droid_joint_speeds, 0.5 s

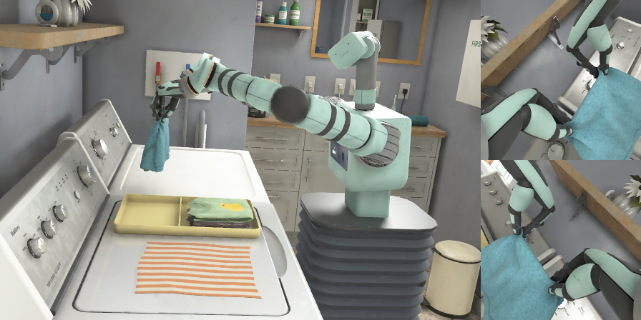R joints 93 44 -53 80 81 -78 60, 649 -64 250, 29 10 -95, 90 32 31, 0, tips 13 31 105, 19 43 106, 3 45 105. L joints 108 48 -79 80 88 -61 63, 649 48 250, 29 -11 -95, -89 33 -31, 0, tips 12 -30 105, 18 -41 105, 3 -42 105. Torso joints 269. Base. Camera 578 1521 529, -11 -96 -26, -99 9 8

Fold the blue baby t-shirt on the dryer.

[0.01, -0.01, 0.00, -0.01, 0.00, 0.00, 0.00, 1.00, 0.000, 0.000, 0.000, 0.000, 0.000, 0.000, 0.000, 0.000, 0.000, 0.00, 0.01, 0.00, 0.01, 0.00, 0.00, 0.00, 1.00, 0.000, 0.000, 0.000, 0.000, 0.000, 0.000, 0.000, 0.000, 0.000, 0.000, 0.004, -0.257, -0.003]
